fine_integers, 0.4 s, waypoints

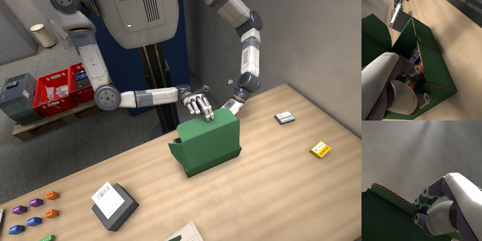R 477 126 232, 96 12 -26, 26 3 97, 0, tips 16 39 123, 26 51 125, 7 52 125, -10 43 56, -22 42 51. L 427 226 64, 31 -8 -95, -16 98 -14, 3, tips 15 -38 124, 25 -55 125, 8 -57 125, -10 -43 56, -22 -42 51. Base. Camera 824 -21 726, -60 8 -79, 26 96 -11
47690,12620,23162,13304,15041,11521,0,1622,3861,12308,2571,5119,12525,721,5175,12469,-1009,4297,5572,-2188,4179,5078,42722,22597,6406,-2587,28160,-1645,335,1535,-3752,12376,2470,-5507,12548,815,-5668,12524,-989,-4292,5586,-2188,-4192,5055,0,0,0

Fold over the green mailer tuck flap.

47743,12813,23162,13266,15064,11504,0,1869,6690,10812,2002,3605,11817,488,3713,11645,-1041,4241,5593,-2120,4096,5131,42775,22790,6406,-2693,28146,-1587,0,2158,-6873,10827,2003,-3863,11824,486,-3935,11596,-1000,-4315,5578,-2137,-4151,5080,14,-61,-1
